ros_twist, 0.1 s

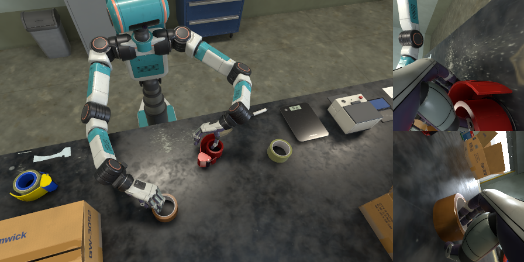R 803 -92 39, 47 8 -88, 24 95 22, 42, tips 15 19 122, 21 76 123, 4 76 123, -12 77 120, -28 79 107. L 590 177 42, 42 -32 -85, 60 80 0, 57, tips 15 -12 122, 21 -84 123, 4 -83 123, -12 -84 120, -28 -85 106. Camera 1098 -21 946, -54 16 -83, 26 97 2

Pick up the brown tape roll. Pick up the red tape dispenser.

right_twist: {linear: {x: 0.000, y: 0.000, z: 0.000}, angular: {x: 0.00, y: 0.00, z: 0.00}}
right_gripper: {position: 0.042}
right_thumb: {thumb_x: 0.000, thumb_y: 0.000, thumb_z: 0.000}
right_index: {index_x: 0.000, index_y: 0.000, index_z: 0.000}
right_middle: {middle_x: 0.000, middle_y: 0.000, middle_z: 0.000}
right_ring: {ring_x: 0.000, ring_y: 0.000, ring_z: 0.000}
right_little: {little_x: 0.000, little_y: 0.000, little_z: 0.000}
left_twist: {linear: {x: 0.000, y: 0.000, z: 0.000}, angular: {x: 0.00, y: 0.00, z: 0.00}}
left_gripper: {position: 0.057}
left_thumb: {thumb_x: 0.000, thumb_y: 0.000, thumb_z: 0.000}
left_index: {index_x: 0.000, index_y: 0.000, index_z: 0.000}
left_middle: {middle_x: 0.000, middle_y: 0.000, middle_z: 0.000}
left_ring: {ring_x: 0.000, ring_y: 0.000, ring_z: 0.000}
left_little: {little_x: 0.000, little_y: 0.000, little_z: 0.000}
